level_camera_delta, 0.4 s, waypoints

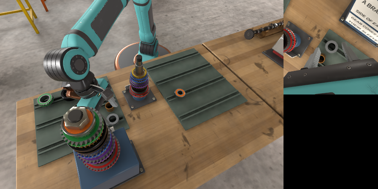R -107 483 259, 34 93 -11, -30 0 -95, 64. Camera 559, 1 82 58, 100 -1 0

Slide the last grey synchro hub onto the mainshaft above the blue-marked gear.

R501550502
